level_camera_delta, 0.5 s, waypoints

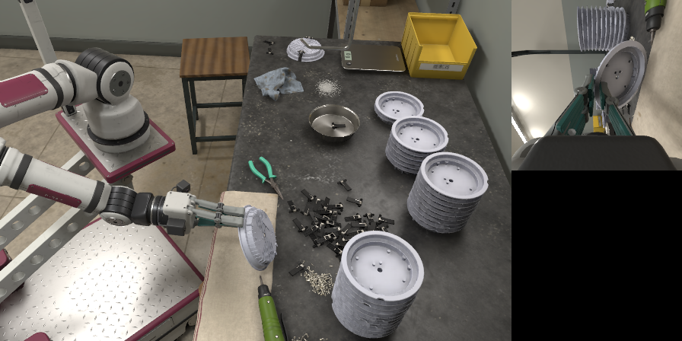R -42 724 554, 99 7 -9, -7 100 1, 8. Camera 855, 0 72 69, 100 0 0

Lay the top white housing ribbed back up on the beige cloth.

R498502500500500500513
